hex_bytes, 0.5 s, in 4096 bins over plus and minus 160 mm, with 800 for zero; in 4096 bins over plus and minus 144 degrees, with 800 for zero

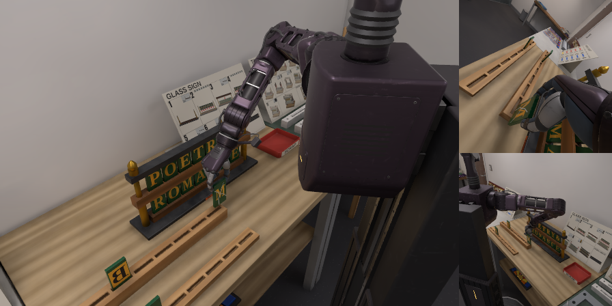R -41 603 698, 1 100 0, -70 1 -72, 30, tips 13 9 105, 14 67 105, 5 38 53, -9 35 47, -18 35 43. Base. Camera 729, -1 58 82, 100 1 0

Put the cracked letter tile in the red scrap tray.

7F57D08027FE800800D0E8008008008008008008008008008008008008008008004E432677E
